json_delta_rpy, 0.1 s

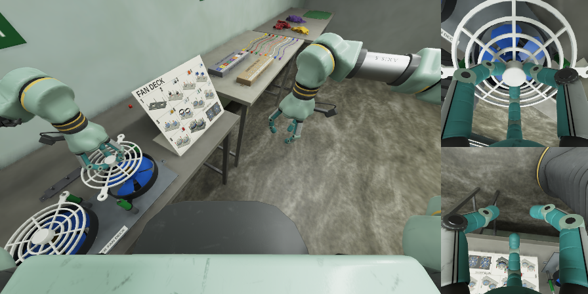R 461 -223 209, 0 0 -100, -59 81 0, 50, tips 0 -33 147, 29 17 147, -29 16 147. L 365 361 180, 0 1 -100, 76 65 0, 29, tips 0 22 145, 20 -11 145, -20 -11 146. Base. Head 0 52. Camera 101 1 584, 62 0 -79, 0 -100 0

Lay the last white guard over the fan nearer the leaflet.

{"right": {"position": {"x": 0.1, "y": -0.3, "z": -0.1}}, "left": {"position": {"x": 0.0, "y": -1.5, "z": -0.2}, "grip": 0.10}}
